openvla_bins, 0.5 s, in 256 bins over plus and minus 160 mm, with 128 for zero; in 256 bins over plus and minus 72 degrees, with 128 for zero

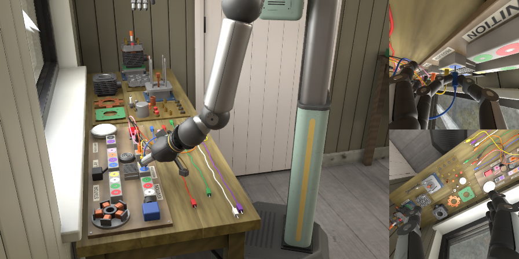R -186 -488 1585, 1 90 43, -24 42 -88, 126, tips 0 -75 145, 23 74 147, 0 74 147, -23 74 147. L -143 96 1248, -59 39 71, -64 30 -71, 5, tips 0 14 144, 23 -77 145, 0 -8 145, -23 -77 145. Base. Camera 686, -1 -90 -43

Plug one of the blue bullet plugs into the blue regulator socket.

128 128 128 128 128 128 255 128 128 128 128 128 128 128 128 128 128 128 128 128 122 125 128 128 128 0 128 134 133 128 129 129 128 119 137 128 129 129 128 128 128
